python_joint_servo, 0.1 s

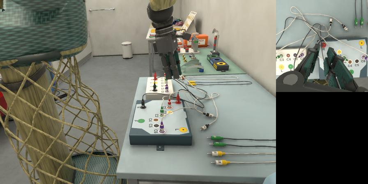R joints 112 53 38 138 -121 -60 125, 509 -243 170, 20 -5 -98, -56 -83 -7, 22. Torso joints 821. Base. Camera 290 -896 424, 10 90 -43, 99 -15 -7
arm.servo_j([1.950, 0.922, 0.657, 2.405, -2.120, -1.050, 2.190])
arm.gripper.move(0.022)
torso.move(0.821)
base.move(0.000, 0.000, 0.000)

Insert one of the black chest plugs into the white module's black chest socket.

arm.servo_j([1.962, 0.976, 0.681, 2.386, -2.031, -1.001, 2.226])
